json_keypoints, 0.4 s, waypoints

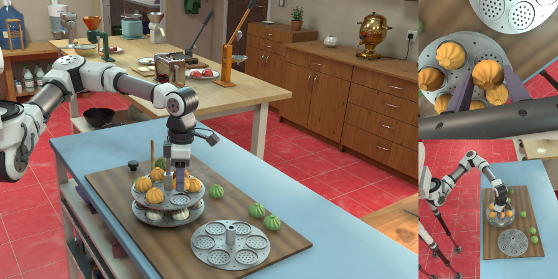R 648 -108 145, 0 0 -100, -61 -80 1, 47. Base. Camera 68 -922 706, 58 71 -40, 78 -62 4
{"arm": {"points": [648.2, -107.8, 264.9, 667.9, -81.7, 144.7, 627.4, -134.8, 145.1]}, "base": [0.0, 0.0, 0.000]}

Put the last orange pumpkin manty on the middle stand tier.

{"arm": {"points": [646.9, -108.5, 230.3, 671.3, -77.4, 110.2, 622.3, -140.4, 110.5]}, "base": [0.0, -0.2, -0.001]}
